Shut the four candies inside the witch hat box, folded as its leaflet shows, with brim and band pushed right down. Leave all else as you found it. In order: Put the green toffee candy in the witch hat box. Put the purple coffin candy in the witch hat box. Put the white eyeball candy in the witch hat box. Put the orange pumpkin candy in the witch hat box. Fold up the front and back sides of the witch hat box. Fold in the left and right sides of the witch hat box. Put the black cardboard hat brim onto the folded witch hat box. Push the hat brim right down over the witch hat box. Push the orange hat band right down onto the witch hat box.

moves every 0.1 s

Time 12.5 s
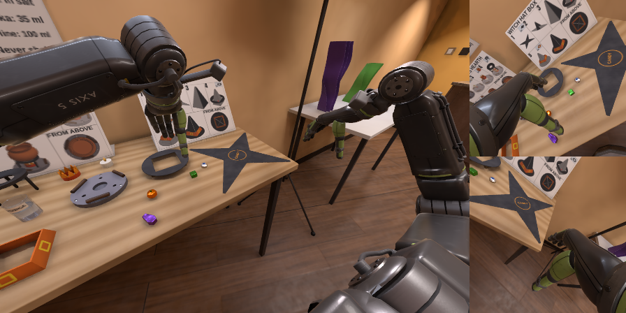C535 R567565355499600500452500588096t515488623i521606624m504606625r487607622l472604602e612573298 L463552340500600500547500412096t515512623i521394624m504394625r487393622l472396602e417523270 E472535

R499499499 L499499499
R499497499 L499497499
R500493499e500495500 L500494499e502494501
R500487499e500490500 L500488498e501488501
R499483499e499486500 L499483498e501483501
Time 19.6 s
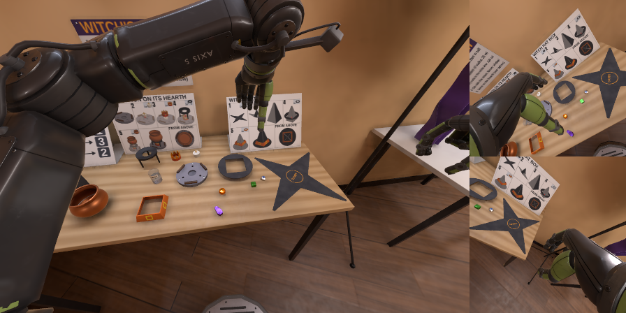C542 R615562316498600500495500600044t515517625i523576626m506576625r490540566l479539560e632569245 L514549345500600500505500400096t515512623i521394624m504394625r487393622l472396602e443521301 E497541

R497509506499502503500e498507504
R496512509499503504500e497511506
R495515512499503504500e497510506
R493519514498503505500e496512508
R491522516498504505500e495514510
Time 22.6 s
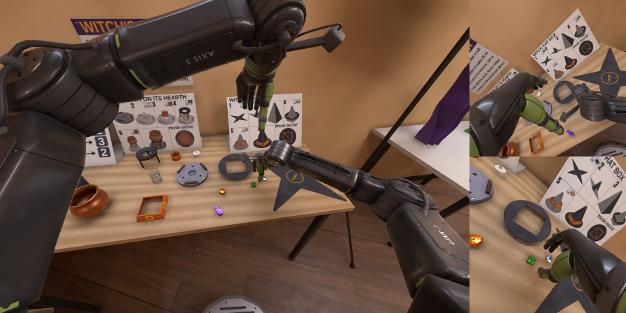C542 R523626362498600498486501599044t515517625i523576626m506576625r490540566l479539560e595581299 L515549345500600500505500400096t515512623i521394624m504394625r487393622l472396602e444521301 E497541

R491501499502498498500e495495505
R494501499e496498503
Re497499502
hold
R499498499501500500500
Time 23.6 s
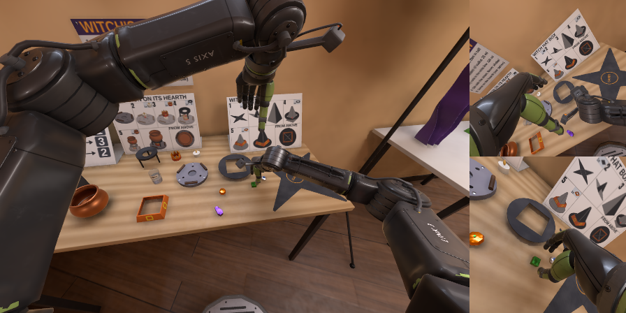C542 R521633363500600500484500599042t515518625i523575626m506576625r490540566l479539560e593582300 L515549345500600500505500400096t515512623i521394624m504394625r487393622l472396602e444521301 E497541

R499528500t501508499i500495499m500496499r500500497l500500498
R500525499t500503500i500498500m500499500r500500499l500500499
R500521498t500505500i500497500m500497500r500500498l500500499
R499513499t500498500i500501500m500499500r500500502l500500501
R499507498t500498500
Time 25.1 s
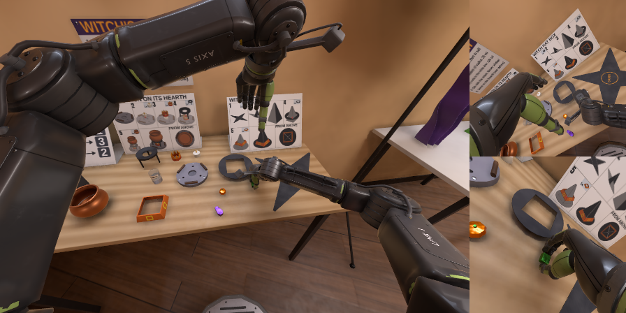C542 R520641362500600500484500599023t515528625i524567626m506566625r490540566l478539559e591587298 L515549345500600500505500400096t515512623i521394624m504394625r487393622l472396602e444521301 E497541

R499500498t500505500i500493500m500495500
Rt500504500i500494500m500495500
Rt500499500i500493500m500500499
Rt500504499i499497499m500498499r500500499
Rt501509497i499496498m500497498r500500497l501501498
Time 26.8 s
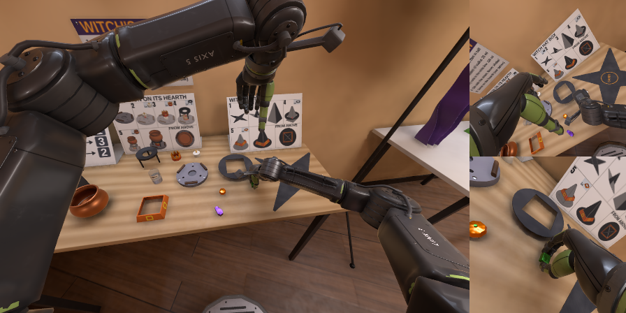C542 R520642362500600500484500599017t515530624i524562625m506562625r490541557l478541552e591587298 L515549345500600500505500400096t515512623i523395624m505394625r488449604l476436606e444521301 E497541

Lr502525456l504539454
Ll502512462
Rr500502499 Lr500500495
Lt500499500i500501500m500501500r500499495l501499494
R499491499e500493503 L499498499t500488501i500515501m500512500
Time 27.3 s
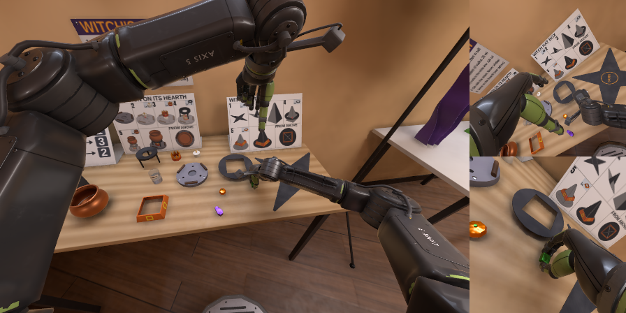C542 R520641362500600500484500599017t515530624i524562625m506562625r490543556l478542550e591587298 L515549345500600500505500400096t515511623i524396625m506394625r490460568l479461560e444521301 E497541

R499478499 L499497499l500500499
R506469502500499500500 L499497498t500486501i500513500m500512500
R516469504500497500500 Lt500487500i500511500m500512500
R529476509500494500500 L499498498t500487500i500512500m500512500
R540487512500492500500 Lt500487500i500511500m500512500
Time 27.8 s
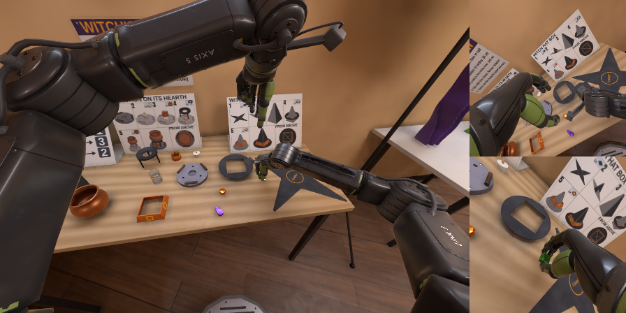C542 R527629364501600500480500598017t515530624i524562625m506562625r490543556l478542550e598580297 L515549345500600500505500400061t515492624i524417625m506414625r490460567l479461560e444520301 E497541

R548494514500492500500 Lt500495500i500505500m500505500
R549496515500491501500e524489484 Lt500497500i500503500m500505500
R548496515500491501500e520489486 Lt500502500i500501500m500501500
R548495514501491500500e516490488 Lt500490499i499506499m500506499r500500498l500500499
R546495514501491500500 Lt500499500i500501500m501501500r500500499l501500500
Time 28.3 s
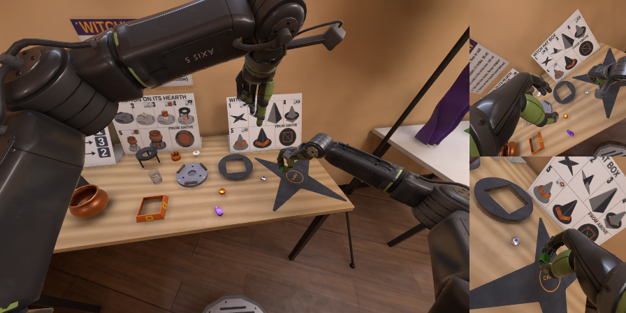C542 R556627374500600500463500593017t515530624i524562625m506562625r490543556l478542550e609575289 L515548345500600500505500400043t515482624i523426625m506423625r490460566l478461559e444520301 E497541

R544495513500492500500 Lt501485498i499507499m500508498r500500498l500500499
R537497510500493500500 Lt500502500i500497500m500500501r500500501l500500501
R528497508501494500500t500509498m500495498 Lm500499500
R516498504 Lr500500501
hold
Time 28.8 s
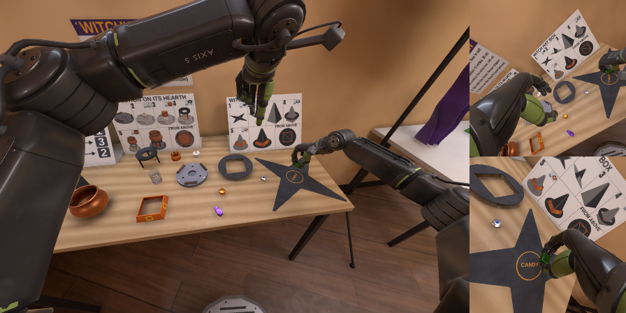C542 R572626379500600500454500589017t514530625i524562625m506562625r490543556l478542550e612573287 L515549345500600500505500400044t515482624i523423625m506423625r490460566l478461560e443520301 E497541

R500498499
hold
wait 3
L498498498
R499499498500499500500 L498498497
hold
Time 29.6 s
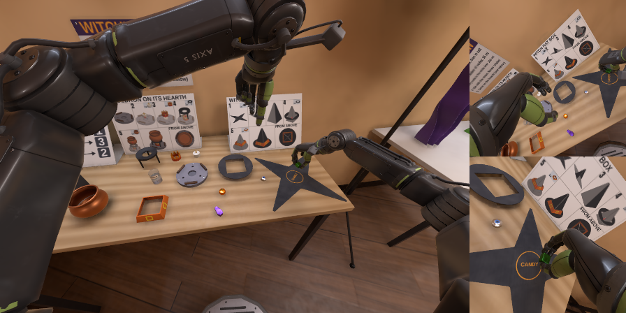C542 R572626379500600500454500589017t514530625i524562625m506562625r490543556l478542550e612573287 L515548345500600500505500400044t515483624i523423625m506423625r490460566l478461560e443520300 E497541

hold
R499498499
hold
Ri499496499m500495497 L500502498499500498500
L504507497496499495500
L507512495493499491500e498507503
L510516493491498488500e496507503
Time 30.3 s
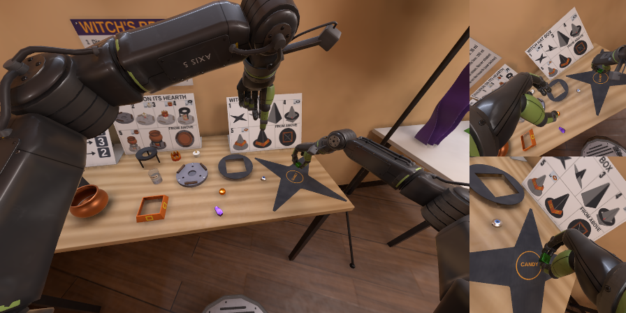C542 R572626379500600500453500588017t514530625i523562625m506562624r490543556l478542550e612573287 L518552343510599493506492400045t515483624i523423625m506423625r490460566l478461560e442522301 E497541

L513519490488497485500e494510504
L516521487484495482500e493515506
L518522485481493479500e492518507
L521521483477490476500e492519507
L522519481473487475500e490521506
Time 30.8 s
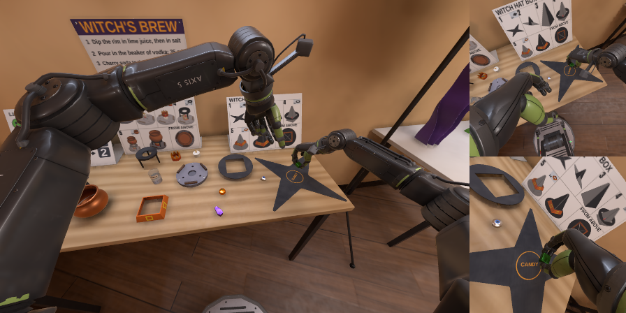C542 R572626379500600500453500588017t514530625i523562625m506562624r490543556l478542550e612573287 L530563335548580465509455411045t515483624i523423625m506423625r490460566l478461560e438529304 E497541

L522515480469484474500e489523506
L522510481464481473500e487524505
L520506485459478472500e486528505
L517502491455474473500e485531504
L512500499450471475500e484532502
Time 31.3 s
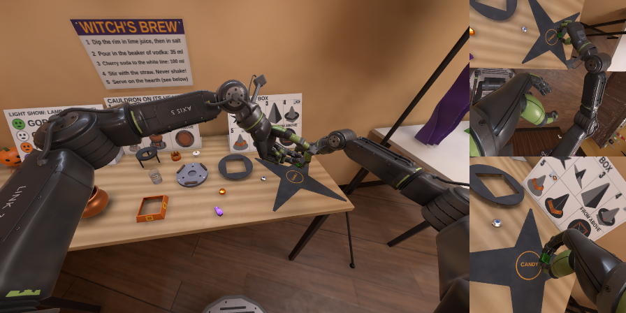C542 R572626379500600500453500588017t514530625i523562625m506562624r490543556l478542550e612573287 L543566328591511461499405470045t515483624i523423625m506423625r490460566l478461560e430543307 E497541

L507500508445469477500e486533501
Re499500501 L501503519441467479500e485534499
L494511528438466480500e485536497
L486521535435466482500e485536495
L478535539433465484500e484533493
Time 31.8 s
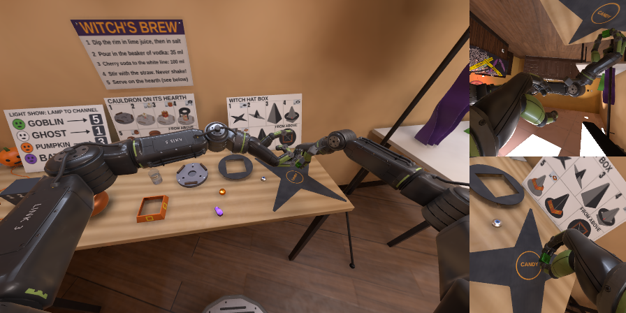C542 R572626379500600500453500588017t514530625i523562625m506562624r490543556l478542550e612573287 L541571346587473541452436560045t515483624i523423625m506423625r490460566l478461560e421561305 E497541

L471549538432465485500e484533491
L466559532432465486500e485534489
L461563524435465487500
L458560515440465488500
L458550506447466490500
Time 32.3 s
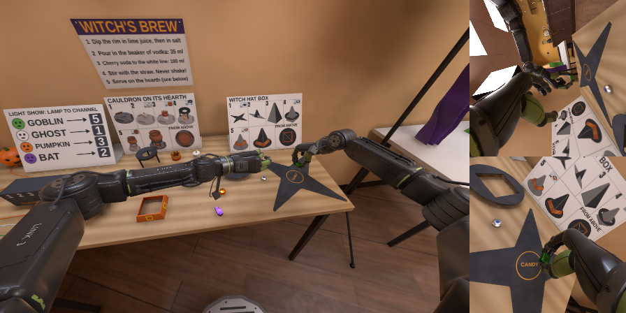C542 R572626379500600500453500588017t514530625i523562625m506562624r490543556l478542550e612573287 L519606361540542582409525531045t515483624i523423625m506423625r490460566l478461560e412576299 E497541

L460537498454469492500e484512488
L463525491462473494500e484509488
L466518485466476496500e485505489
L469513481470479498500e486502490
L471512476472482500500e487501491
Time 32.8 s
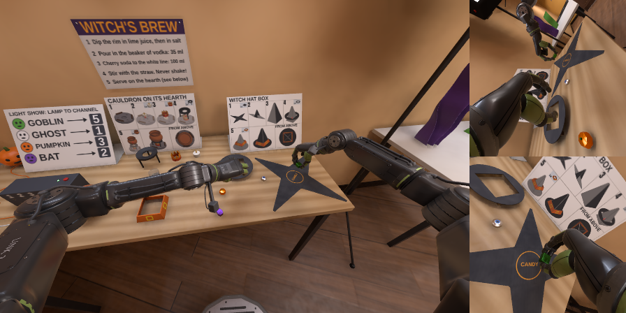C542 R572626379500600500453500588017t514530625i523562625m506562624r490543556l478542550e612573287 L499621353513586549412533465045t515483624i523423625m506423625r490460566l478461560e403581292 E497541

L474511473474485501500e488500492
L477509471477488502500e490499493
L479506471479490503500e491500493
L482505473482492503500e493500494
L485504476485494503500e494500495
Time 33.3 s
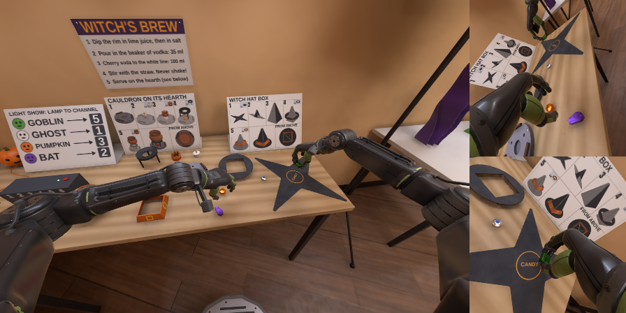C542 R572626379500600500453500588017t514530625i523562625m506562624r490543556l478542550e612573287 L488626337503599513421510439045t515483624i523423625m506423625r490460566l478461560e397581287 E497541

L488502479488495503500e495500496
L491501483491496502500
L493500488493498501500
L496500493496499501500
hold
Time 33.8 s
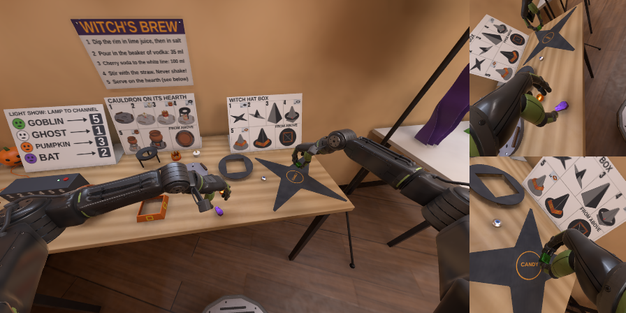C542 R572626379500600500453500588017t514530625i523562625m506562624r490543556l478542550e612573287 L484627330500600500425500434045t515483624i523423625m506423625r490460566l478461560e394581286 E497541

hold
hold
hold
R498510499 L499510499
R497521499t501510497i500497499m500496499 L498522499t500497500i500504500m500504500
R498526499 L498528499t500496500i500501500m500501500r500500499l501500499
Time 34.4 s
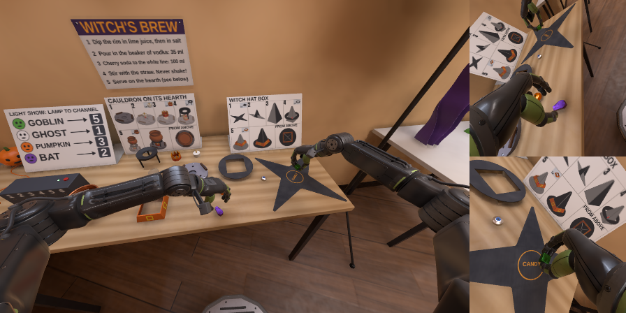C542 R572630379500600500453500588017t514530625i523562625m506562624r490543556l478542550e612575287 L484630330500600500424500434045t515483624i523423625m506423625r490460566l478461560e395583285 E497541

R498524500 L499527499501500499500t500497500i500503500m500503500r500500499l501500500
R499521499 L500524498t500497500i500501500m500501500l500500499
R499516499t500507498 L499518498t500500501m500502500r500500501l500500501
R499508499t500502500i500499500m500499500 L499509499t500497500r500500499l500500499
Rt500499500i500501500m500501500 Lt500501500i500499500m500499500r500500501l501500500
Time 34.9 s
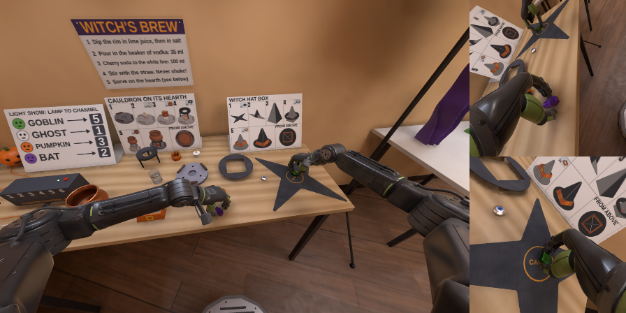C542 R571641379500600500453500588018t515530624i524563625m507563625r490543556l478542550e609580288 L484642330500600500424501435038t515479624i523426625m506427625r490460566l479461560e395588283 E497541

R500499499t500497500i500504500m500503500 L499503499i500500501m500500501
Rt500496500i500505500m500505500 Ll500500501
Rt500496500 Lm500501500
hold
Rt500497500i500502500
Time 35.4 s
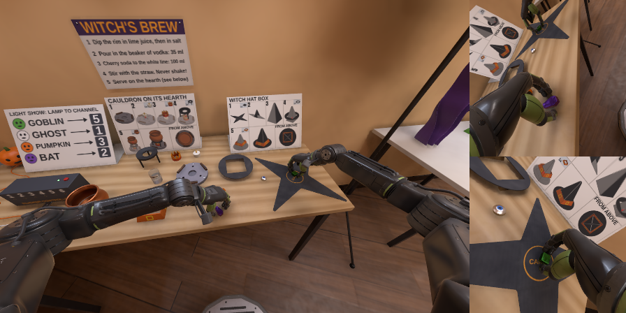C542 R572642379500600500453500588027t514525624i524568626m507568625r490543556l478542550e609580288 L484642330500600500424500435038t515480624i523426626m506427625r490460567l478461560e396588283 E497541

Rt500499500
Li501501499
hold
Rt500501500 Lt500501501
Ri500499500
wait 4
Rm500500499
hold
hold
Rm500500501 L498501498
Rm500500501 L498499497t500495500i500503501m500505500
L498499497t500495500
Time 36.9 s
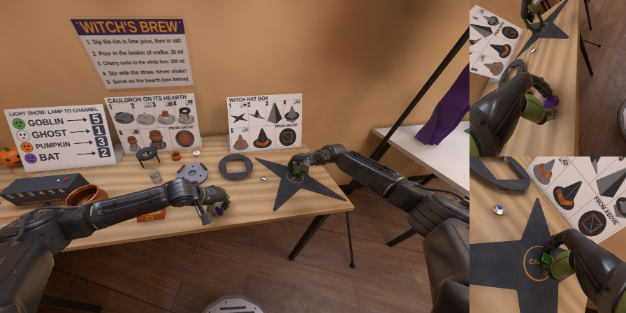C542 R572641379500600500453500588028t514525624i524568625m507568625r490543556l478542550e609580287 L484642330500600500424500435034t515478625i524428625m506429625r490460567l478461560e395588283 E497541

R500499499 Lt500495500i499504500m500505500
Lt500494500i499506500m500505500
L500499499t500494500i500506500m500505500
Lt500494500i500505500m500505500
Lt500494500i500506500m500505500
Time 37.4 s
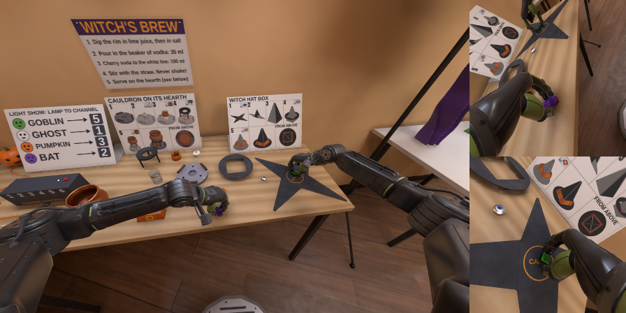C542 R572641379500600500453500588028t515525624i524568625m507568625r490543556l478542550e609580287 L484642329500600500424500434020t515471625i524436626m506437625r490460567l478461560e395588283 E497541

Rm500501500 Lt500494500i500506500m500505500
Lt500498499i500501500m500505500
Lt501495498i500503499m500501499r500500499
Lt501490497i499505498m500502498r500500498l501500498
Lt501487497i499506498m500502498r500500497l501500497
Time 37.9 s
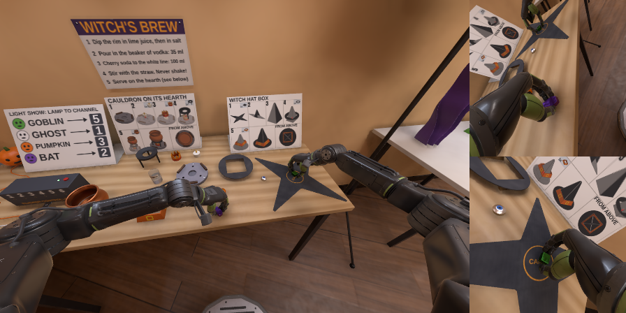C542 R572642379500600500453500588028t515525624i524568625m507568625r490543556l478542550e610580287 L484642329500600500424501435016t515470625i524438626m506439625r490460565l479461559e395588283 E497541

Ri500501500 Lt501488497r500500497
Lm500504499r500500497l501500497
Lt501490497r500500497
Rt500499500 Lr500500497l501500498
Rm500499500 Lr500500497l500500498
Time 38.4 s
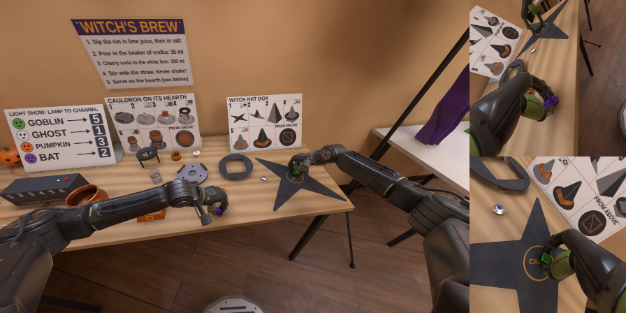C542 R572642379500600500453500588028t515525624i524569625m507568625r490543556l478542550e609580287 L484642329500600500424501435015t514469624i524438626m507439625r490460561l479461555e395588283 E497541

R499497499t500497500i500503500m500503500r500499502l500499501 L499496499
R499490499t501496500r500496503l501498505 L499485499r500499497l500500498
R499481499t501498500r500499505l500499504 L499473499
R499474499r500499504l501498504e504487501 L499470498
R499472499r500501505l500499504 L499474499r500499498l500499499
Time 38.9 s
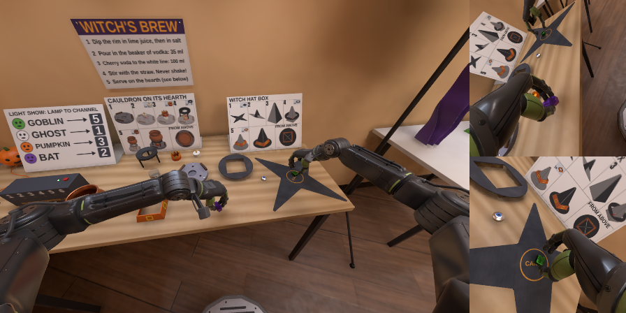C542 R572633379500600500453500588034t515522624i524572625m507571625r490541561l478540555e611576287 L483631329501600501424501435015t514469624i524438626m507439625r490459558l479461553e394584284 E497541

R499476499r500499505l501499504 L499485499
R499483499l500500503
R499491499r500500502 Lt502490498r499499499l500499499
Rr500500501l500500501
L500499499
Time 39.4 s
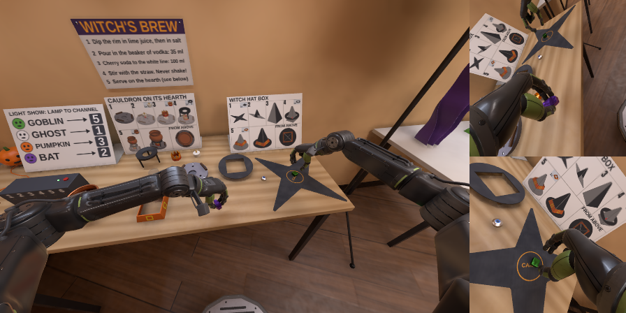C542 R572628379500600500453500588034t515522624i524572625m507571625r490540565l478539559e612573287 L483629329500600500424501434015t515469625i524438626m507439625r490458556l478459551e394583284 E497541

hold
R500498499
Rt500496501i499505501m499496498
R499498499t500486502i497516502m498483487
Rt500475501i495526501m499474469
Rt500471498i494526498m500477460
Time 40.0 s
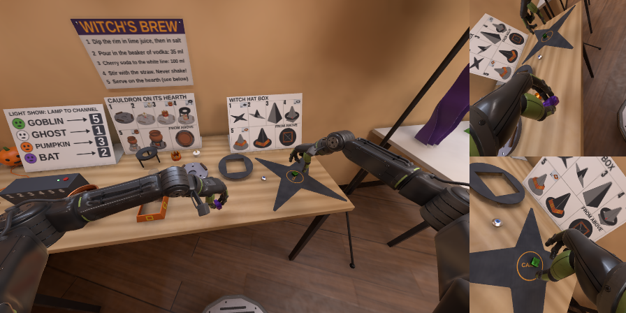C542 R572628379500600500453500588052t515504626i520593628m505549603r490540566l479539559e612573287 L484629329500600500424501434015t515469625i524438626m507439625r490458556l478459551e394583284 E497541

Rt500478497i494518496m501489468
Rm501498480
Rm501500491
Rm500500495
R498498498t500505501i500495501m500500498 L497498500
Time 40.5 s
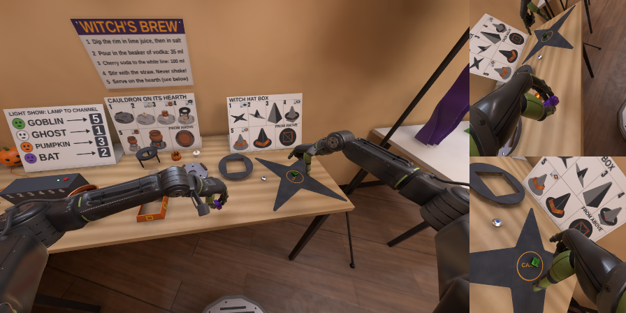C542 R572628379500600500453500588072t515488623i516605624m506543575r490540566l479539559e612573287 L483629329500600500424501435015t515469625i524438626m507439625r490458556l478459551e394583284 E497541

R488495495501502500500t500515501i500489501 L489492503501498499500
R477491492502504500500t500516500i500487501 L479485506503496497500
R467488488503506500500t500513496i500487494 L469478509505495496500
R460486486503507501500t500510490i500487487 L461474511506494495500
R456484485504508501500t500511484i500487483 L459472513506494494500
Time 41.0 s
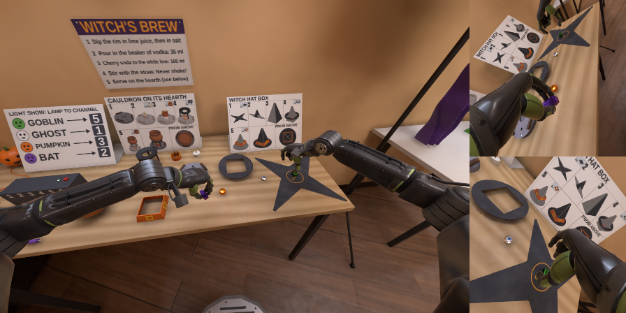C542 R556623374499600505462495592039t516509618i516582616m506544575r490540566l479539559e613573287 L469619335507599508431511429015t515469625i524438626m507439625r490458556l478459551e384578276 E497541

R456484485504508501500t501510486i501491488 L460472512506494495500e476480474
R456485485504508502500t499502498i499500500 L459472513506493495500
R456485485503508502500t499504499i500498500m500500497r500500498l500500498 L460472513506493495500
R458486485503507501500t499498501i500499498m500500499r500500501l501500500 L461473513505493495500
R462486487503506501500t500502499i501495495m500500499r500500499l500500499e480501517 L464475511505494495500
